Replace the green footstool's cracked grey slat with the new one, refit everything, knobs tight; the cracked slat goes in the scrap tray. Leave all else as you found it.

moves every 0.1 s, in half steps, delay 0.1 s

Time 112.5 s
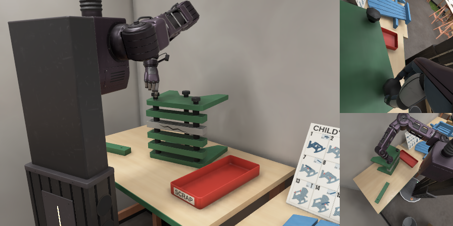C515 R482560566496597525514526404019t513518605i512560605m505538553r492536547l482535543e514482531

hold
hold
hold
R497498499502504499500t499513497i502486497
R497498499502516499500t500506499i501494499
R496498498502554499500t500499500i500501500e507496495
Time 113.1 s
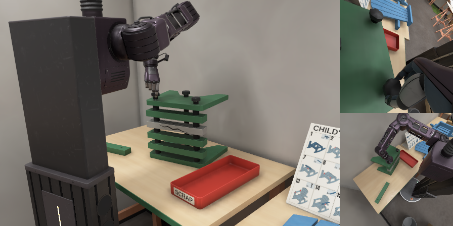C515 R482560566496597525514526404019t512518605i512561605m505538553r492536547l482535543e514482531

R494500499500596500500t501497500i500503500e515496490
R493498500500620500500t501496500i500504500
R494500502500624500500t501495500i500505500m500499503r500499502l500500501e545516476
R494498502500624500500t501496500i500504500m500500505r500499505l500498504e559530469
R495500503500626500500t501498500m500500505r500499505l500499503
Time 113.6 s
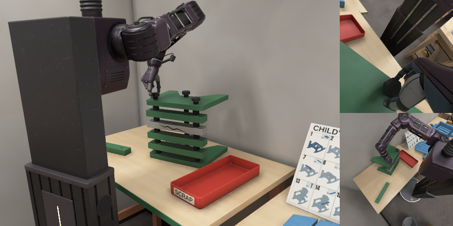C515 R481560566518597519435526428027t512512605i513567605m506537554r492535548l481535543e519483528

R495500503500626500500i500499500m500500505r500499503l501498504
R495498503500624500500t500501500i500499500m500500504r500500502l500500502e517460471
R495498503500624500500m500500504r500500502e509454474
R498498504500626500500l500500501
R498500504501626502500r500500502l501499502e446408496
